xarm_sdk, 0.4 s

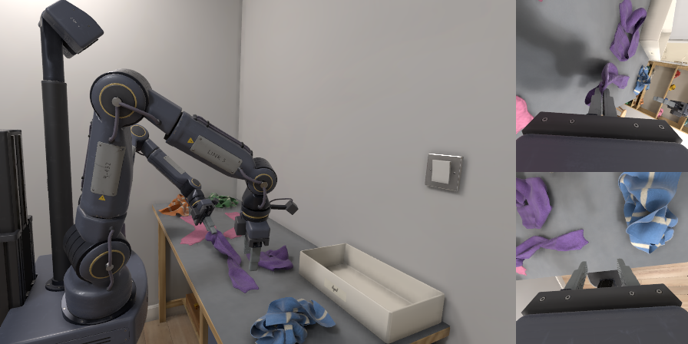R 401 -269 912, 5 25 -97, -19 -95 -25, 55. L 435 144 833, 20 -75 -63, 17 -61 78, 3. Base. Camera 94 -906 1231, 44 89 -14, 90 -44 4
right.set_servo_cartesian([400.5, -269.1, 911.8, -165.4, -0.2, -11.1])
right.set_gripper_position(427)
left.set_servo_cartesian([435.1, 144.1, 833.4, 128.9, 0.2, 15.1])
left.set_gripper_position(24)
base.move(0.0, 0.0, 0.0)

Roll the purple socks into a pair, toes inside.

right.set_servo_cartesian([395.5, -256.1, 903.3, -165.2, -0.1, -14.1])
left.set_servo_cartesian([419.8, 177.2, 802.6, 128.0, 0.4, 17.5])
left.set_gripper_position(0)
